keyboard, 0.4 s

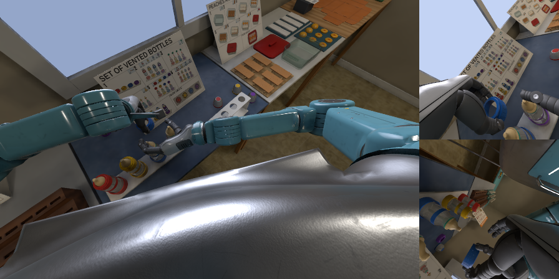R -163 394 206, -76 27 59, -61 0 -79, 84, tips 15 -2 125, 21 97 125, 4 96 125. L -215 403 249, 0 100 0, 41 0 -91, 47, tips 16 -14 124, 21 -76 125, 4 -76 126. Base. Camera 646, 0 91 42, 100 0 0

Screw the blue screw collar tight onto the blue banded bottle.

L> x15 B -25 18 1.2
